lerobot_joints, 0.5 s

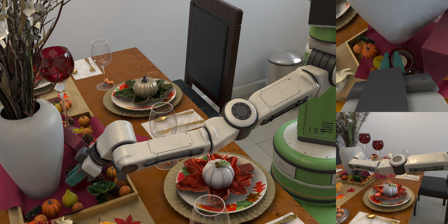R joints 31 78 62 24 -85 -48 30, 848 -650 834, 16 -71 -68, -96 -29 7, 14. Torso joints 238. Camera 1642 11 1628, -79 -34 -51, -36 93 -6
{"j1.pos": 30.9, "j2.pos": 78.3, "j3.pos": 62.1, "j4.pos": 23.7, "j5.pos": -84.7, "j6.pos": -48.5, "j7.pos": 29.5, "grip.pos": 15, "t1.pos": 238.0}

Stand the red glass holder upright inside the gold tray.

{"j1.pos": 31.2, "j2.pos": 77.2, "j3.pos": 61.8, "j4.pos": 23.5, "j5.pos": -84.4, "j6.pos": -47.5, "j7.pos": 30.0, "grip.pos": 0, "t1.pos": 238.0}
